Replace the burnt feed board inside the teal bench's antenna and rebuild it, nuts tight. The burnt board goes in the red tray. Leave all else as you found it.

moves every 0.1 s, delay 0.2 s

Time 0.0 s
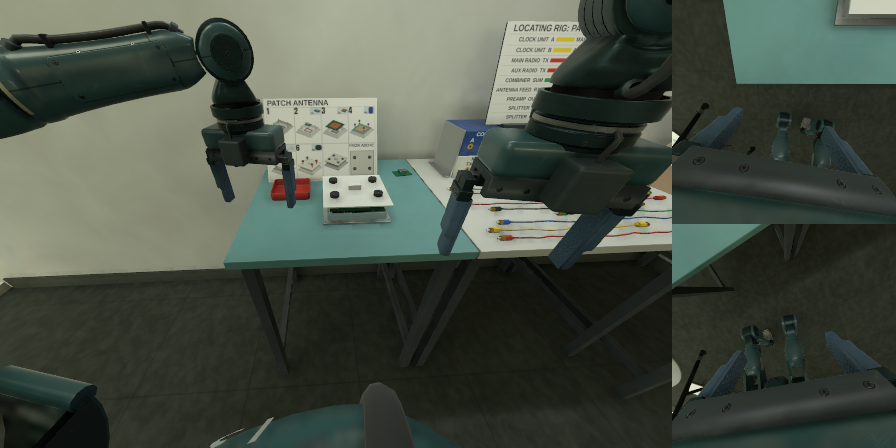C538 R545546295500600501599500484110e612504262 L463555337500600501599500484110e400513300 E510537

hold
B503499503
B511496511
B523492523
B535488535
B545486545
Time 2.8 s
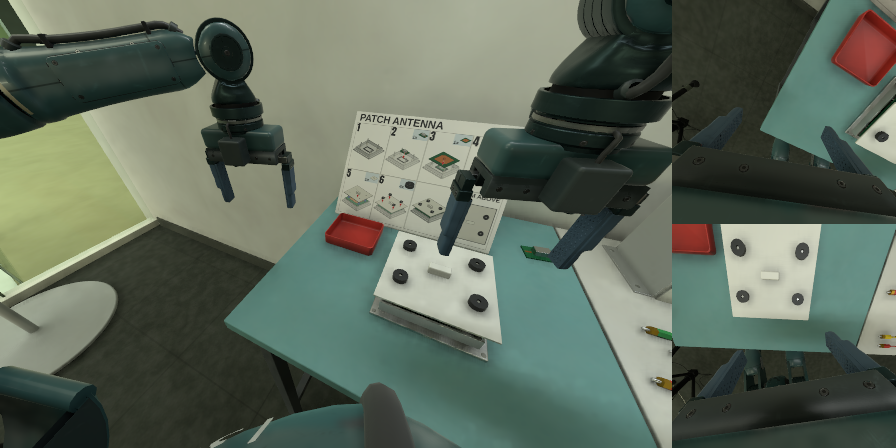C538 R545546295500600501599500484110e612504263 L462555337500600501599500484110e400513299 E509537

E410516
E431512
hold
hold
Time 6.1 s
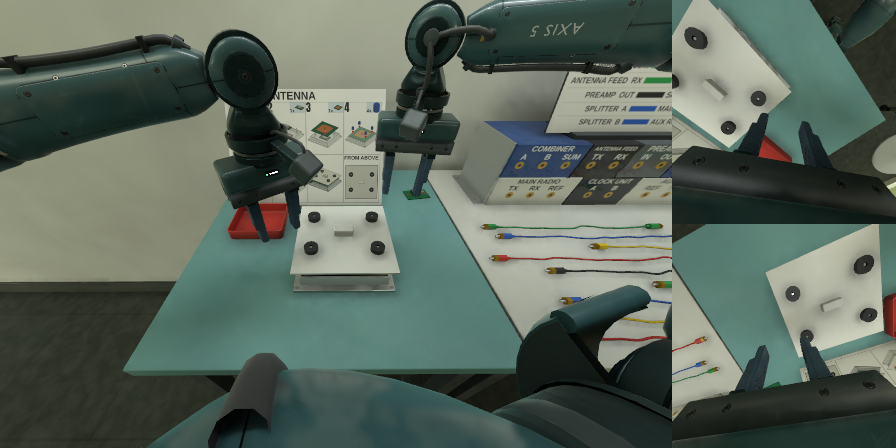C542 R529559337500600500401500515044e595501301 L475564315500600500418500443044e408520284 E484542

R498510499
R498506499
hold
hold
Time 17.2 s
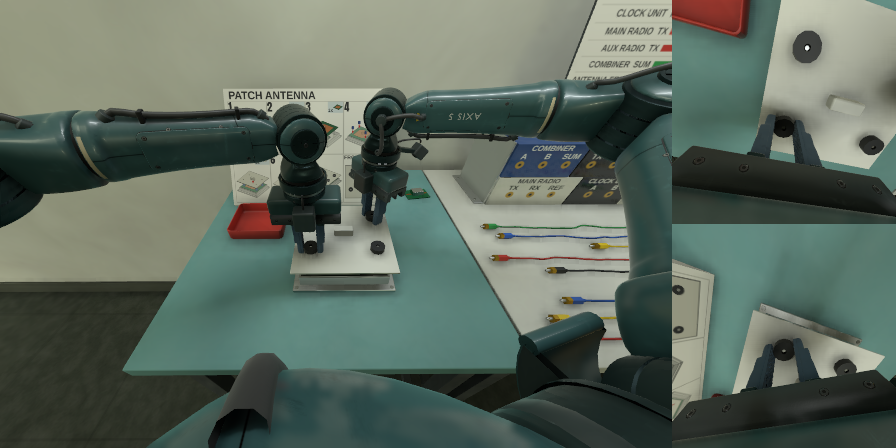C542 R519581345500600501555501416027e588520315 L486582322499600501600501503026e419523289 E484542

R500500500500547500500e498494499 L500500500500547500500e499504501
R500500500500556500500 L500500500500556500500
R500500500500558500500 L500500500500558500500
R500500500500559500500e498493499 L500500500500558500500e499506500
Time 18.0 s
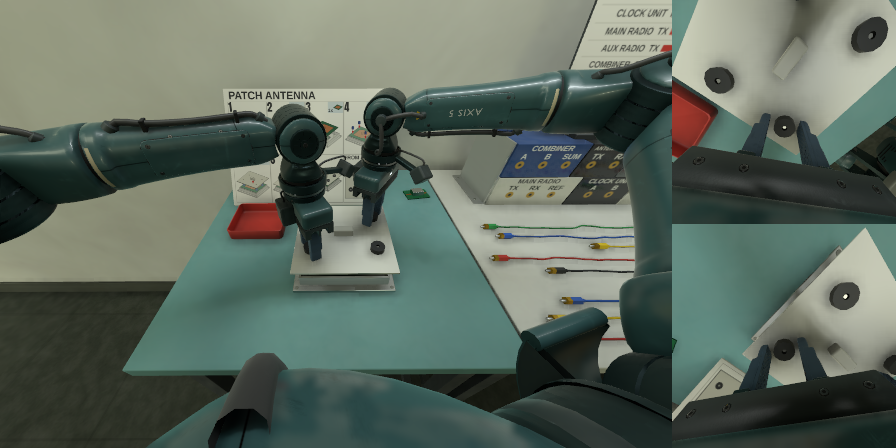C542 R519582345500600501439500421038e587517315 L486582322499600501535501406038e419527290 E484542

R500500500500558500500 L500500500500558500500
R500500500500559500500e498491498 L500500500500558500500e501504500
R500500500500559500500 L500500500500558500500
R500500500500558500500 L500500500500558500500
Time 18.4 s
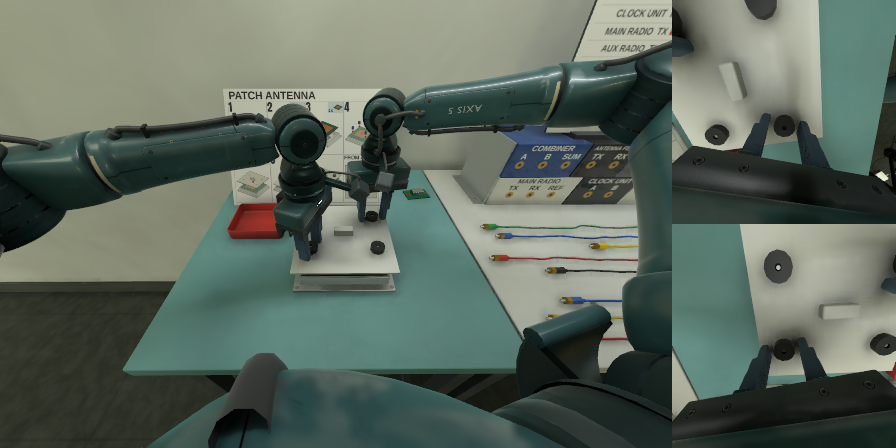C542 R519582345500600500400500493038e586514314 L486582322499600500453500412038e419530290 E484542

R500500499500558500500 L500501500500558500500e499504500
R500500500500558499500 L500500500500558500500
R500500500500558499500e494488497 L500500500500559500500
R500500500500558500500 L500500500500559499500
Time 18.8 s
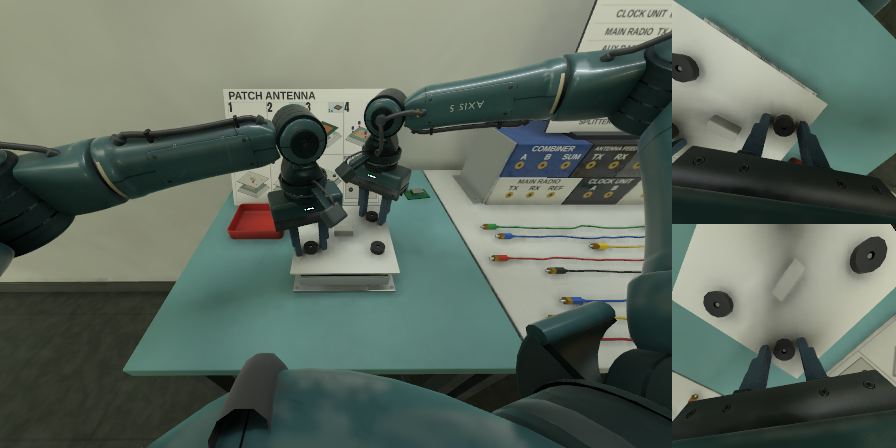C542 R519582345499600500428500570038e585511313 L486582322499600500403499476038e419532290 E484542

R500500500500554500500 L500500500500554499500e499502500
R500500500500535500500 L500500500500534500500
L500500500500514500500
R500500500500502500500
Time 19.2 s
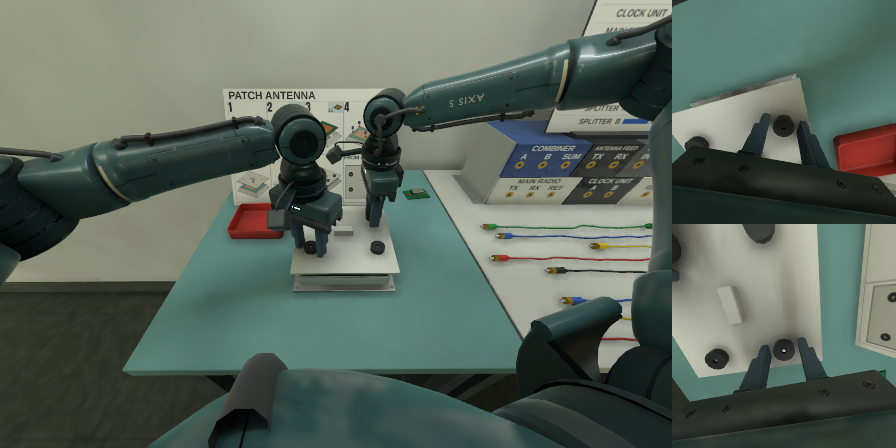C542 R519582345500600500502500600038e583507312 L485582322499600500416499555038e419533291 E484542

hold
R500500500500499500483 L500500500500498500482
R500500500500495500500 L500500500500494500500
R500500500500488500500 L500500500500488500500
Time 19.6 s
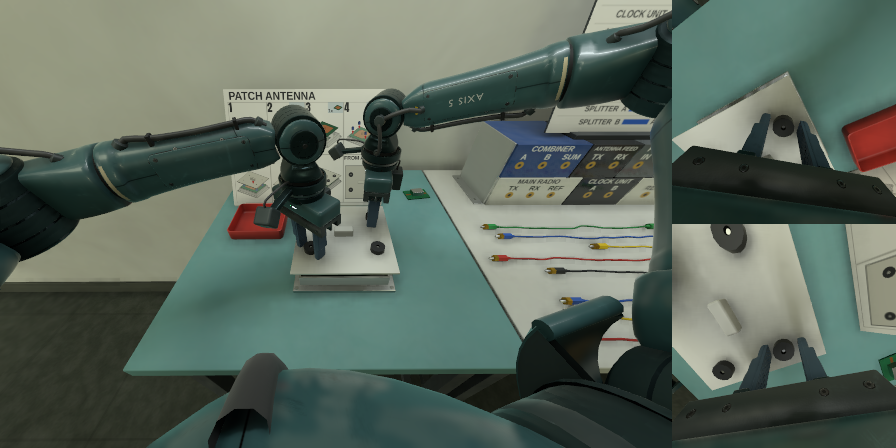C542 R519582345500600500514500599038e583506312 L486582322499600500424499565038e419534291 E484542

R500500500500470500500 L500500500500470500500
R500500500500452500500 L500500501500452501500e500494499
R500500500500443500500 L500500501500444501500
R500500500500442500493e503508502 L500500501500442501500
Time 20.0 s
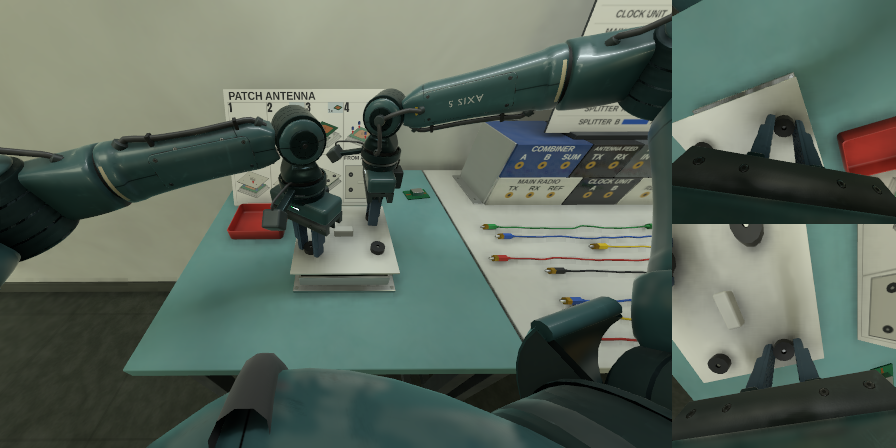C542 R519582345500600500493500600027e584507312 L486582322499600500412499547025e419534291 E484542

R500500500500442500504 L500500501500442500500
R500500500500442500500 L500500501500442500500
R500500500500442500500 L500500501500441501500e500493499
R500500500499442500500 L500500501500441501500
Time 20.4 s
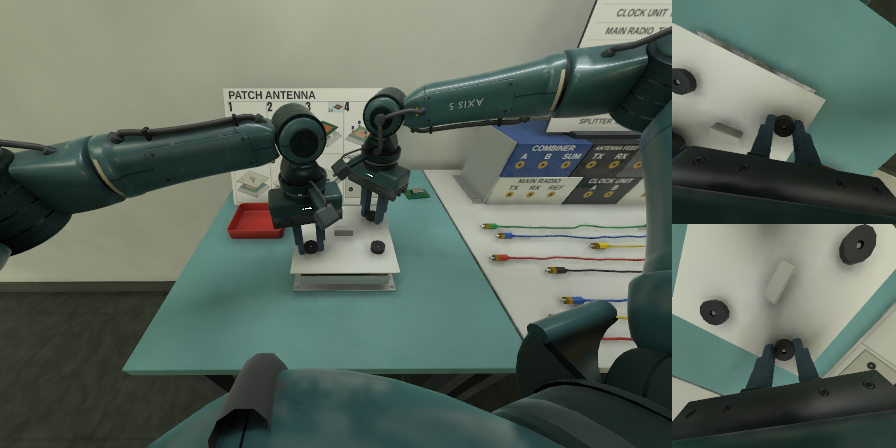C542 R519581345500600501422500563027e585511313 L486582322499600500406500467025e418531290 E484542

R500500500499442500500e502505501 L500500501500442500500
R500500500500442500500 L500500501500442500500
R500500500500441500500 L500500501500442500500
R500500500500441500500 L500500501500441500500e500493499
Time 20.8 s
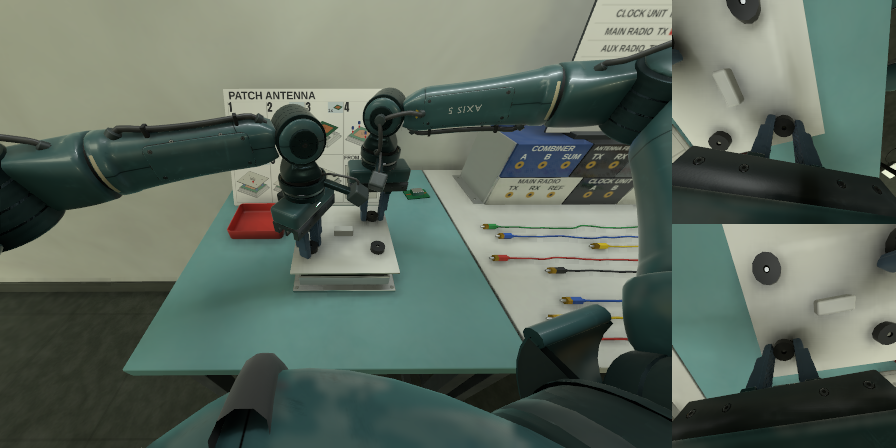C542 R519581345500600500401500484027e586514314 L486582322499600501462500408025e418529290 E484542

R500500500500442500500 L500500501500441500500
R500500500499442500500e502504501 L500500501500442500500
R500500500499442500500 L500500501500442500500
R500500500499442500500 L500500501500442500500e502492499
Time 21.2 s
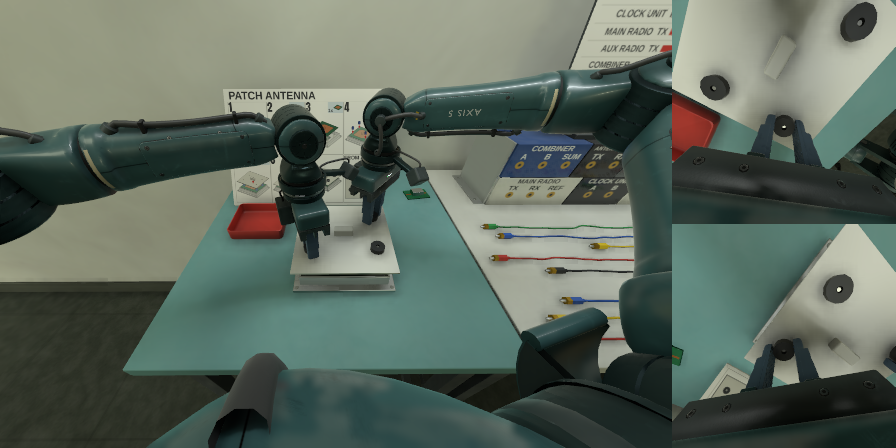C542 R518582345500600501446501416027e587517315 L486582322499600501544501410025e418527290 E484542

R501500500499442500500 L500500501500441500500
R501500500499445500500e502504500 L500500501500445500500
R500500500499465500500 L500500501500465500500
R500500500499486500500
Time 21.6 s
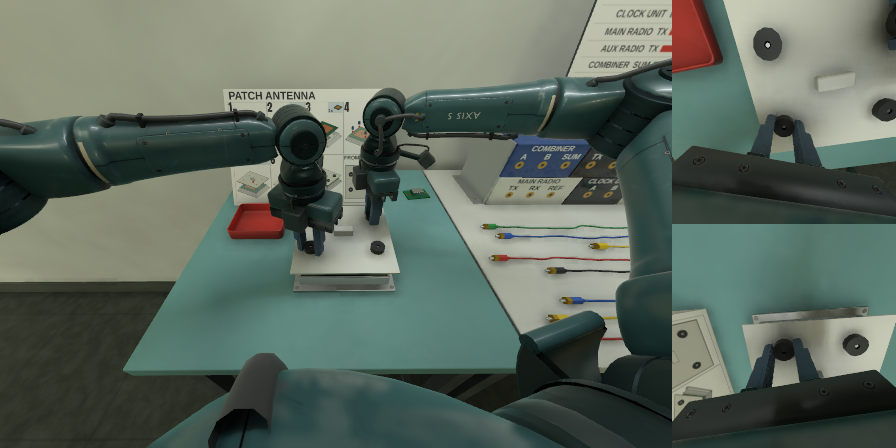C542 R519581345500600501527501404027e587520316 L486582322499600501596501472025e419524289 E484542

L500500501500498500500
hold
R500500500500501500511 L500500501500501500513
R500500500500505500500 L500500501500505500500
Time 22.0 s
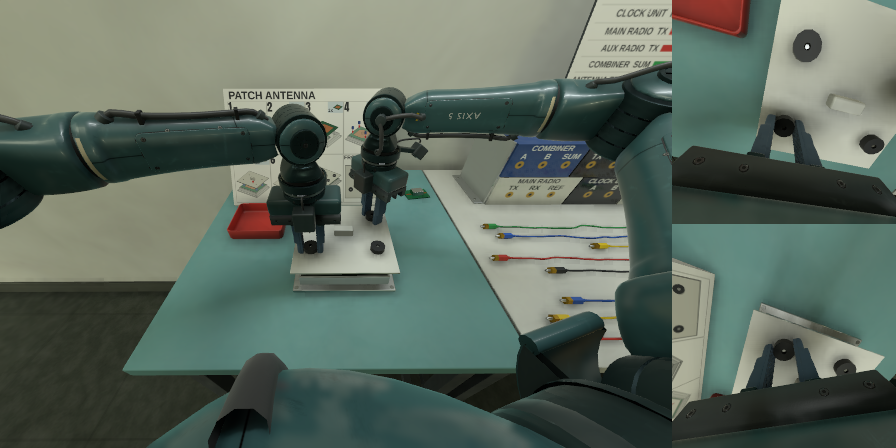C542 R518581345500600501556501417027e588520316 L486582322499600501600501503025e419523289 E484542

R500500500500513500500 L500500501500512500500
R500500500500531500500 L500500500500530500500e501502501
R500500500500547500500 L500500500500548500500
R500500500500556500500 L500500500500557500500
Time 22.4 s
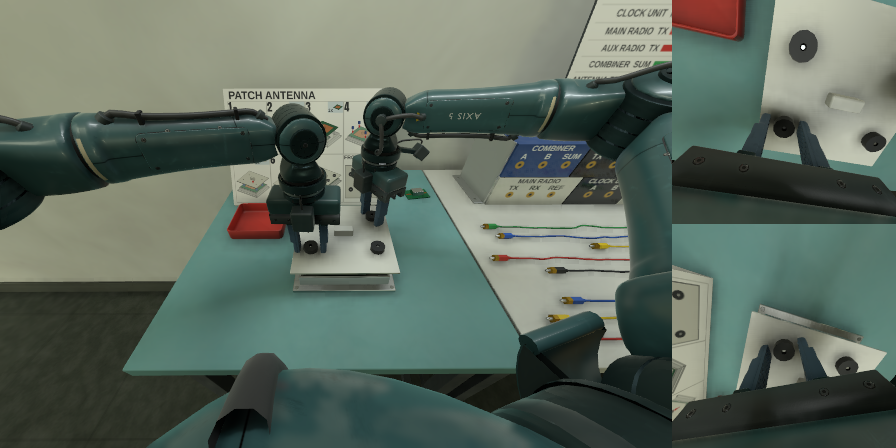C542 R519581345500600501549501413038e588520315 L486582322499600501600501495038e419524289 E484542

R500500500500558500500e499493498 L500500500500558500500e500505501
R500500500500558500500 L500500500500558500500
R500500500500558500500 L500500500500558500500
R500500500500558500500e498493498 L500500500500558500500e499505502
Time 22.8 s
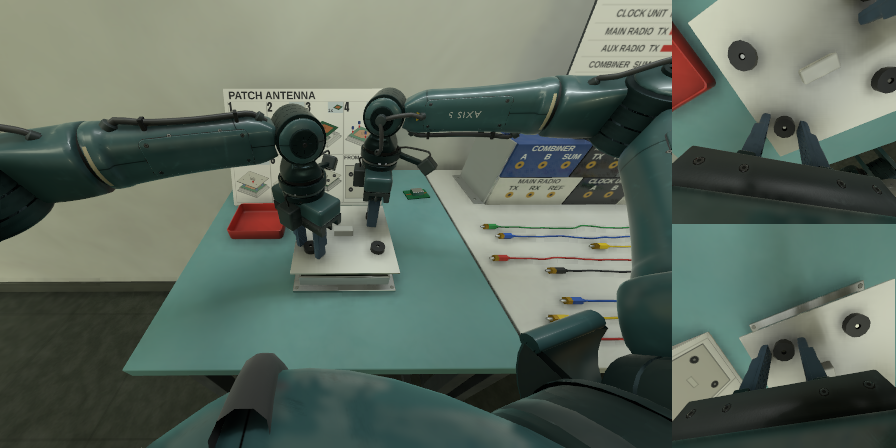C542 R519581345500600501476501403038e587518315 L486582322500600501570501428038e419526289 E484542

R500500500500558500500 L500500500500558500500
R500499500500558500500 L500500499501558500500
R500501500500559500500e497492498 L500501500500558500500e500504501
R500500500500559499500 L500500500500558500500
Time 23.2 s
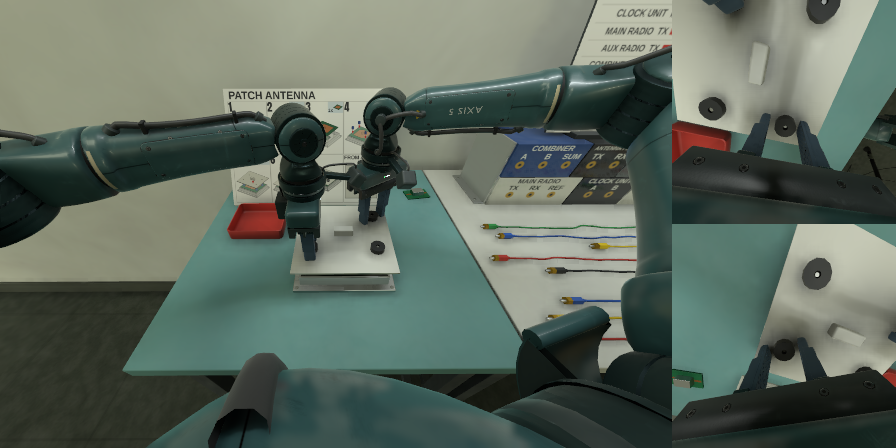C542 R519581345500600500412500453038e587515314 L485581322499600500494500400038e418529290 E484542

R500499500500558499500 L500499500500558500500
R500500500500558500500 L500500500501559500500
R500500500500558500500e497491497 L500500500500559500500e500502500
R501500500500558500500 L500500500500558500500
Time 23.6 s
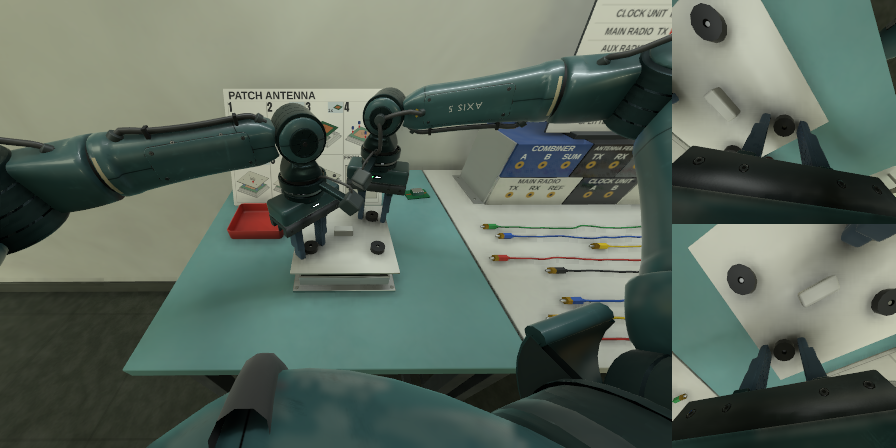C542 R519581345500600500406500534038e585512314 L486581322499600500422499438038e419531290 E484542

R500499500501558500500 L500500500500558500500
R500500500500558499500 L500500500500558500500e499503500
R500500500500554500500 L500500500500554500500
R500500500500535500500 L500500500500535500500
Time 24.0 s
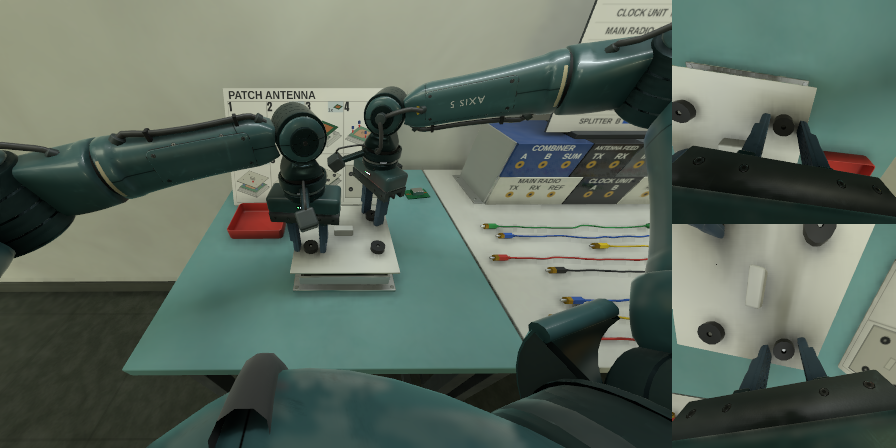C542 R519581345500600501463499593038e585509312 L485581322499600500402499518038e419532290 E484542

R500500500500514500500 L501501500500514500500
L500500500
hold
R500500500500499500483 L500500500500499500482
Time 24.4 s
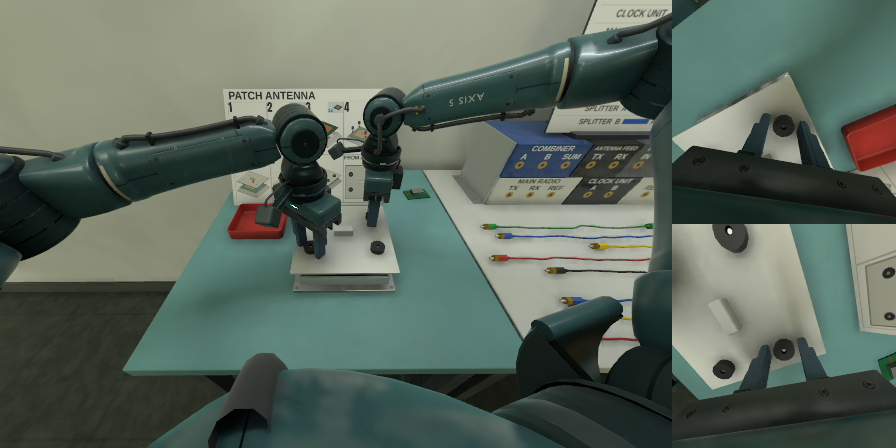C542 R519581345500600501514499599038e583506312 L486582322498600500424499564038e419533291 E484542

R500500500500495500500 L500500500500495500500
R500500500500487500500 L500500500500487500500
R500500500500470500500 L500500500500469500500
R500500500500453500500e503506502 L500500500500453500500e499495499
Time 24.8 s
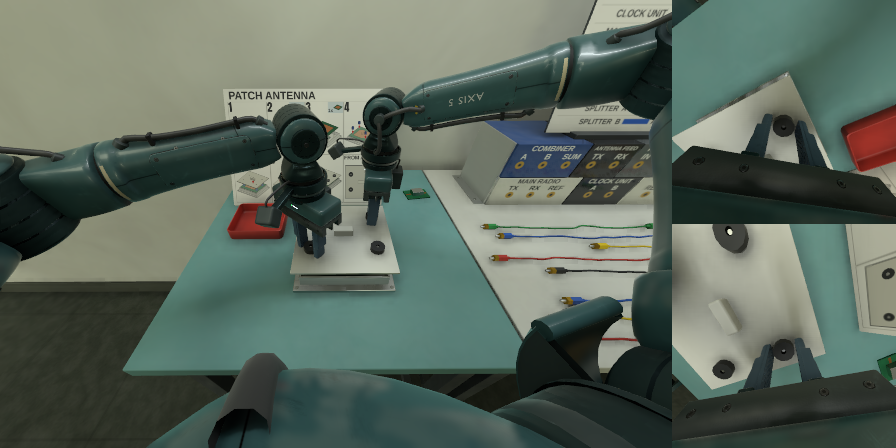C542 R518581345500600500512500599027e583507312 L486582322499600500422499562029e419533291 E484542

R500500500500444500494 L500500500500444500500
R500500500500441500500 L500500500500442500500
R500500500499441500500 L500500500500441500500e499496499
R500500500499442500500e502507502 L500500500500442500500
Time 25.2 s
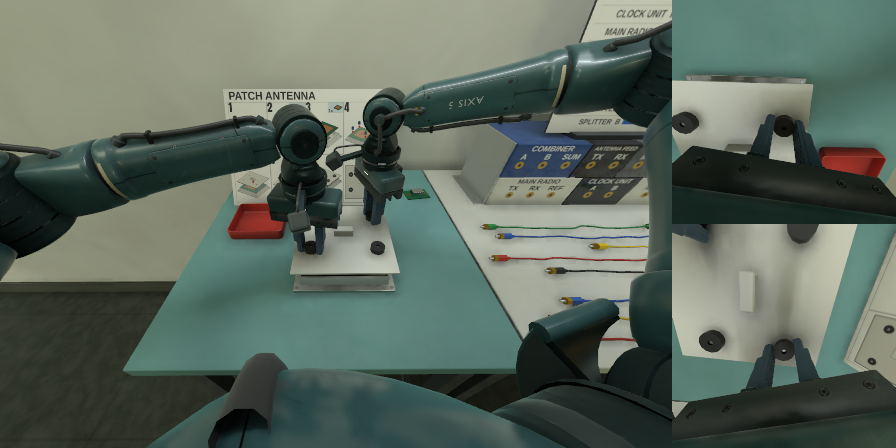C542 R519581345500600501455499589026e584509313 L486582322499600500400499508026e419532290 E484542

R500500500500442500500 L500500500500442500500
R500500500500442500500 L500500500500442500500
R500500500500442500500 L500500500500442500500e502494500
R500500500500442500500 L500500500500442500500
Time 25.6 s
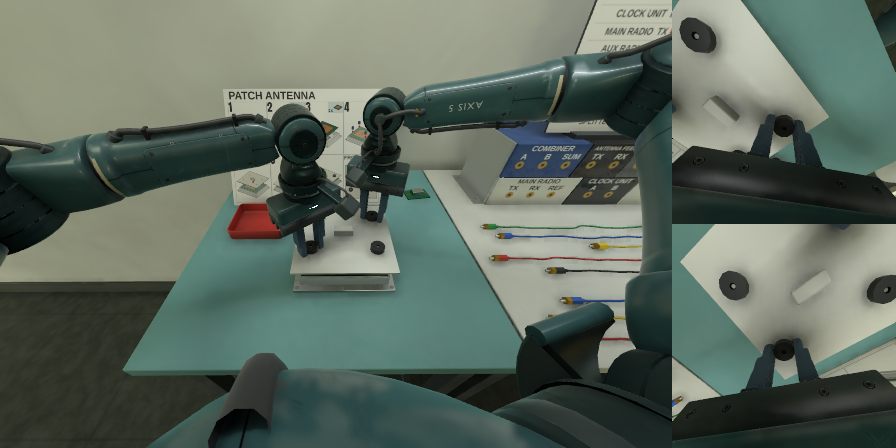C542 R519581345500600500403500525026e586513314 L486582322499600501427500431026e418531290 E484542

R500500500499442500500e502505501 L501500500500441500500
R500500500499441500500 L501500500500441500500
R500500500500441500500 L501500500500442500500e501493499
R500500500500442501500 L501500501500442500500
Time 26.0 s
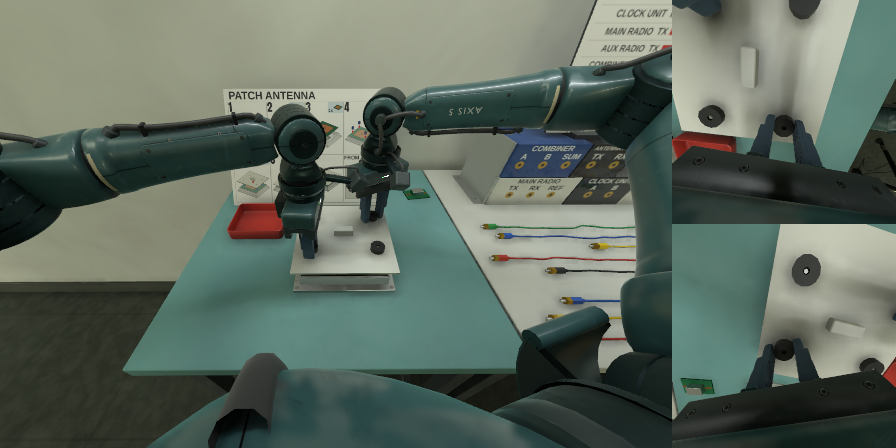C542 R519581345500600501416501445026e587516315 L485582322499600501503501400026e418529290 E484542

R500500500500442501500e501505501 L500500501500442500500
R500500500499442500500 L500500501500442500500
R500500500499442500500 L500500501500441500500e500491498
R500500500499445500500 L500500501500445500500
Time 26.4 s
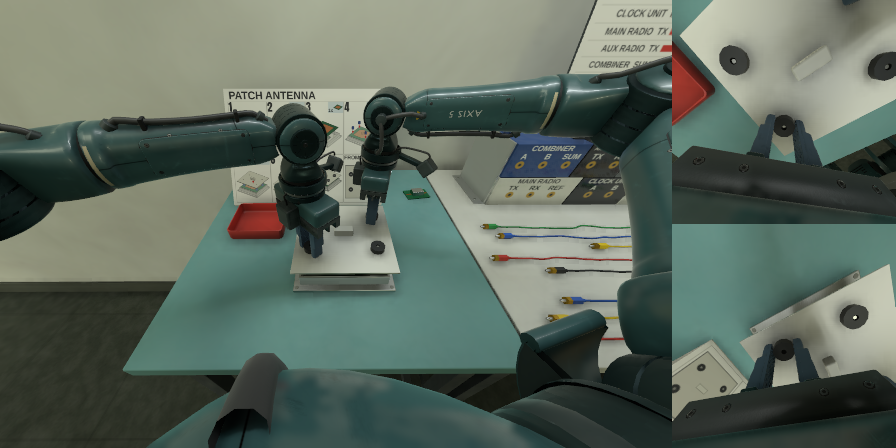C542 R519581345500600501485501401026e587519315 L486581322499600501576501435026e419526290 E484542

R500500500499465500500 L500500501500465500500
R500501500500486500500
hold
hold
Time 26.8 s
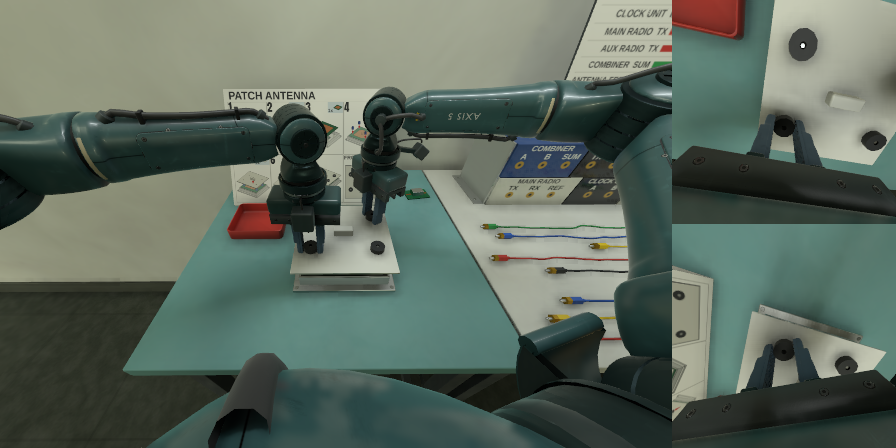C542 R519581345500600501554501416026e588521316 L486581322499600500600501501026e419523289 E484542

R500501500500505500511 L500500501500504500512
R500501500500513500500 L500500501501512500500
R500501500500531500500e499495499 L500500501500531500500
R500499500500548500500 L500500500500548500500
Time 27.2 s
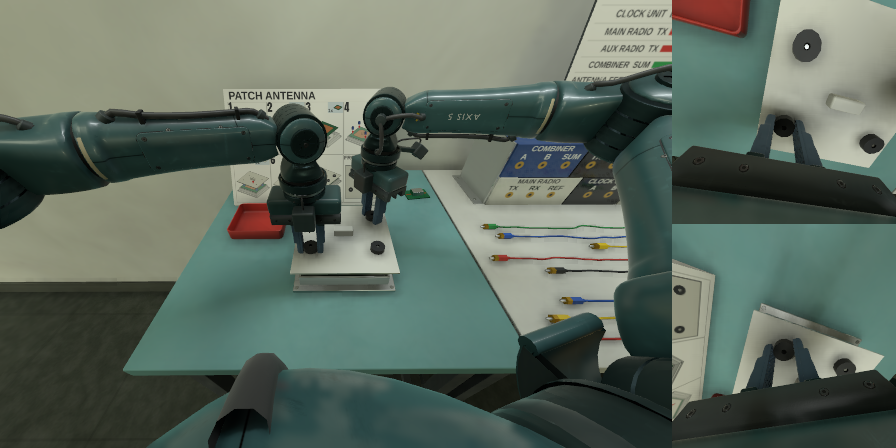C542 R519581345500600501554501416027e588521316 L486582322499600500600501501026e419524289 E484542

R500499500500556500500 L500500500500556500500e500505501
R500500500500558500500 L500500499500558500500
R500500500500558500500e499492498 L500500500500559500500
R500500500501558500500 L500500500500558500500
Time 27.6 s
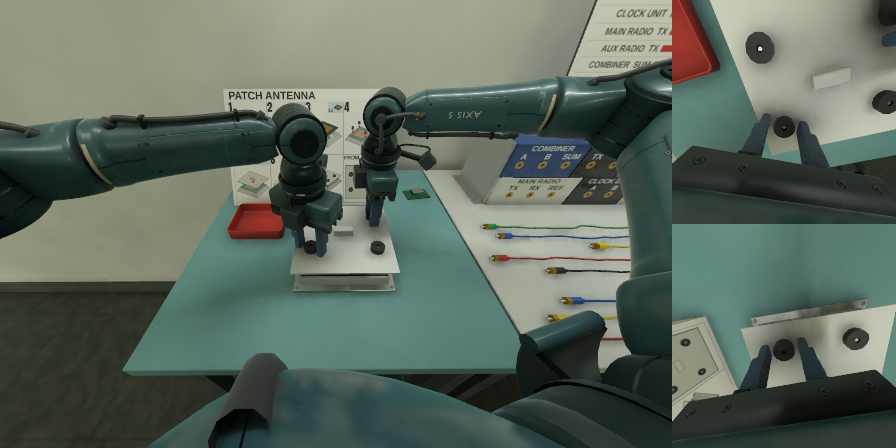C542 R519581345500600500497500400037e587519315 L486581322499600501583501445038e419526289 E484542

R500500500501558500500 L500500500500558500500e501503501
R500500500500558500500 L500500500500558500500
R500499500500558500500e497492498 L500500500500558500500
R500500500500559500500 L500500500500558500500
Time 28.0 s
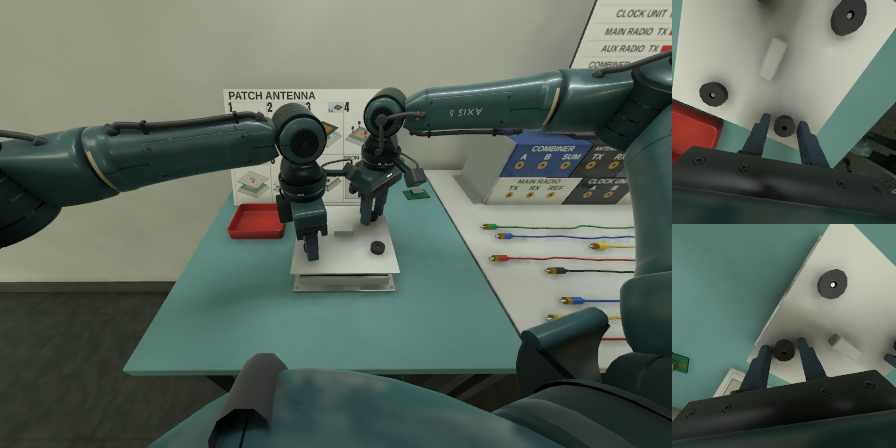C542 R519582345500600501424500435037e587516315 L486582322499600500514500401038e419528290 E484542

R500500500500559500500 L500500500500558500500e501504501
R500500500500558500500 L500500500500558500500
R500500500500558500500 L500500500500558500500
R500500500500558500500e496490498 L500500500500559499500e500503499
